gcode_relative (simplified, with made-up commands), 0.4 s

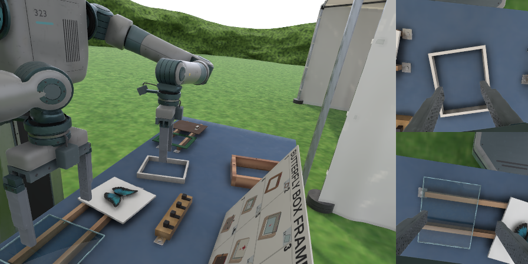R 416 -316 73, 0 0 -100, 0 100 0, 128. L 477 40 68, 0 0 -100, -24 97 0, 68. Base. Camera 769 -613 434, -26 89 -37, 94 32 10

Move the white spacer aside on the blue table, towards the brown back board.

T2 G91 G1 X0.2 Y0.0 Z-27.4
